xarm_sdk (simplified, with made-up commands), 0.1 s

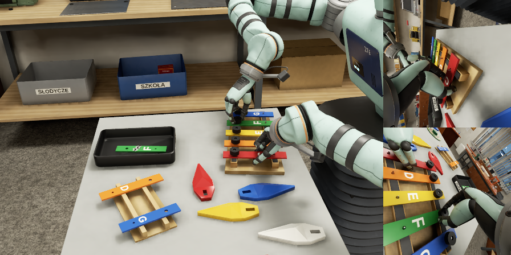R 481 25 846, 0 0 -100, 90 44 0, 9, tips 11 23 104, 14 52 104, 6 38 53. L 464 176 824, 53 -9 -85, 16 99 0, 2, tips 14 -28 104, 14 -48 104, 5 -37 56. Camera 669 954 1395, -6 -85 -52, -100 9 -4
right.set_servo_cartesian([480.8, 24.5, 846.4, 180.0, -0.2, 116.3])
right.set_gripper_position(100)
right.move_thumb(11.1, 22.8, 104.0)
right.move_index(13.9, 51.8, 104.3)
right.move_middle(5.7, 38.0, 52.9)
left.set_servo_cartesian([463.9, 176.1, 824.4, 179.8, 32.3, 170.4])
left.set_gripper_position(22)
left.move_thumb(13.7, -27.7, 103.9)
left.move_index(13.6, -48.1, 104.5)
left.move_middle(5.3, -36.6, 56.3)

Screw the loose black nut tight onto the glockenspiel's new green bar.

right.set_servo_cartesian([481.5, 25.1, 846.1, 179.8, 0.1, 100.9])
right.set_gripper_position(0)
right.move_thumb(14.9, 33.8, 101.0)
right.move_index(14.6, 46.0, 102.7)
right.move_middle(5.7, 38.0, 52.8)
left.set_servo_cartesian([463.4, 176.0, 825.7, 179.8, 32.3, 170.4])
left.set_gripper_position(0)
left.move_thumb(13.7, -44.1, 98.4)
left.move_index(15.6, -35.7, 100.0)
left.move_middle(5.2, -37.6, 54.7)
